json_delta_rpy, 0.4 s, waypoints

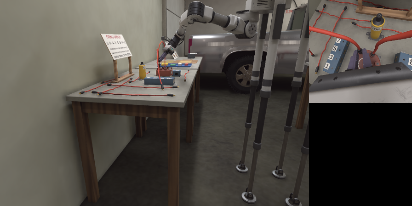R 806 -59 956, 58 33 -74, 49 -87 0, 14. Base. Camera 450 1411 1102, 26 -92 -31, -96 -26 -3

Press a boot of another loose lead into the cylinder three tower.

{"arm": {"position": {"x": 12.8, "y": 1.1, "z": -12.4}, "rotation": {"roll": 0.2, "pitch": 0.0, "yaw": -1.6}, "grip": 0.00}, "base": {"forward": 0.0, "left": -0.2, "turn_left": 0.0}}
